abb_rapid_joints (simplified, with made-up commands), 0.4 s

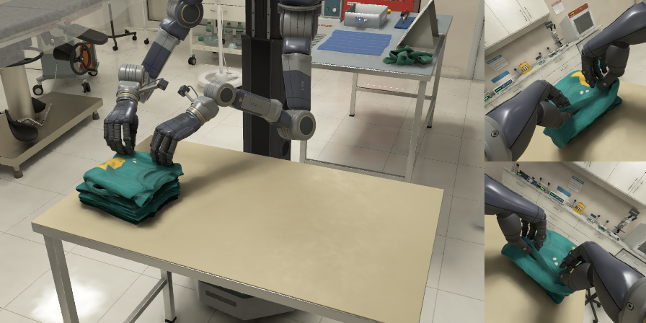R joints 32 38 -59 95 27 -54 20, 587 -46 96, 28 28 -92, 89 29 36, 1, tips 16 43 122, 21 58 125, 4 58 124, -12 55 121, -28 57 109. L joints 19 25 -41 99 10 -57 19, 582 50 93, 35 -24 -91, -90 18 -39, 1, tips 15 -40 124, 21 -56 126, 4 -56 125, -12 -51 122, -28 -52 109. Torso joints 517. Base. Camera 1521 868 729, -76 -45 -47, -51 86 -1
T_ROB_R: MoveAbsJ [32.4,37.8,-59.5,95.4,26.5,-54.4,20.4], v10, fine, tool0;
T_ROB_R: g_MoveTo 0.7;
T_ROB_R: Set_thumb [15.9,42.5,121.9];
T_ROB_R: Set_index [21.0,58.4,124.7];
T_ROB_R: Set_middle [3.6,58.1,124.4];
T_ROB_R: Set_ring [-12.1,54.8,121.5];
T_ROB_R: Set_little [-27.7,56.6,109.0];
T_ROB_L: MoveAbsJ [19.5,25.3,-41.4,99.1,10.2,-56.9,18.5], v10, fine, tool0;
T_ROB_L: g_MoveTo 1.1;
T_ROB_L: Set_thumb [15.5,-40.0,124.0];
T_ROB_L: Set_index [21.1,-56.4,125.7];
T_ROB_L: Set_middle [4.1,-55.6,125.0];
T_ROB_L: Set_ring [-12.5,-51.0,121.6];
T_ROB_L: Set_little [-27.9,-52.4,109.1];
Set_torso [517.0];
Set_base [0.0,0.0,0.0];

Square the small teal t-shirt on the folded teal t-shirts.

T_ROB_R: MoveAbsJ [36.1,33.3,-62.5,98.7,21.7,-49.0,18.9], v50, fine, tool0;
T_ROB_R: g_MoveTo 0.3;
T_ROB_R: Set_thumb [15.9,48.7,119.6];
T_ROB_R: Set_index [20.7,52.8,122.8];
T_ROB_R: Set_middle [3.8,55.9,123.5];
T_ROB_R: Set_ring [-12.1,54.7,121.5];
T_ROB_L: MoveAbsJ [21.2,19.7,-42.3,102.4,6.8,-51.2,16.4], v60, fine, tool0;
T_ROB_L: g_MoveTo 0.0;
T_ROB_L: Set_thumb [16.6,-53.8,119.0];
T_ROB_L: Set_index [20.9,-48.4,123.1];
T_ROB_L: Set_middle [4.4,-52.5,124.0];
T_ROB_L: Set_ring [-12.3,-50.7,122.1];
T_ROB_L: Set_little [-27.8,-52.3,109.1];
Set_torso [516.0];
Set_base [0.1,0.1,0.0];
